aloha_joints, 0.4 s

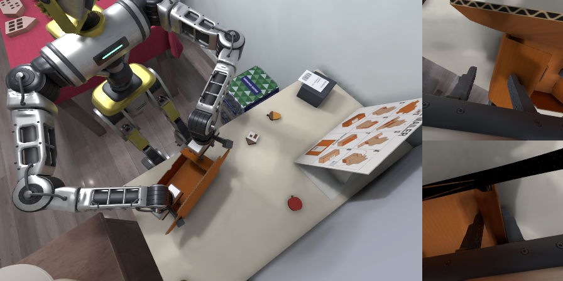R joints 71 39 -94 84 77 -73 41, 481 -205 15, 0 0 -100, 11 -99 0, 32. L joints 81 15 -89 85 81 -88 76, 456 18 119, 0 0 -100, 11 -99 0, 54. Torso joints 416. Base. Camera 680 -145 800, -32 27 -91, 74 68 -5
[1.406, 0.264, -1.552, 1.482, 1.414, -1.534, 1.326, 0.49, 1.245, 0.678, -1.633, 1.458, 1.343, -1.282, 0.714, 0.29, 0.416, 0.000, 0.000, 0.000]

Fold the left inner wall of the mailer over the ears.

[1.354, 0.173, -1.579, 1.373, 1.369, -1.488, 1.316, 0.49, 1.243, 0.676, -1.635, 1.454, 1.342, -1.280, 0.714, 0.28, 0.415, 0.000, 0.000, 0.000]
